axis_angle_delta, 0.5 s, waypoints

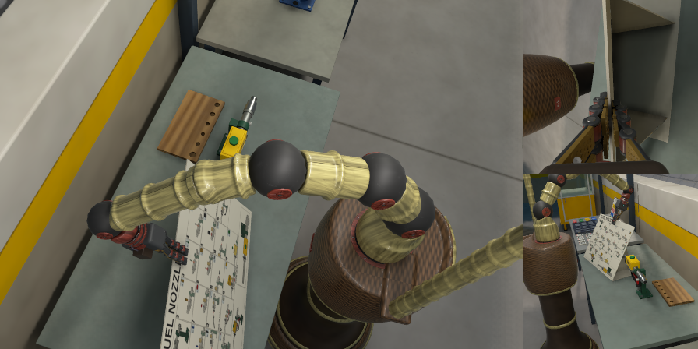R 563 196 344, -52 -10 -85, 83 16 -53, 2. Base. Camera 376 526 1556, 2 -46 -89, -97 -23 9

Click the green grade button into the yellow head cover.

position: 0.0 0.0 -0.4; gripper: 3.6
base: 0.0 0.0 0.0
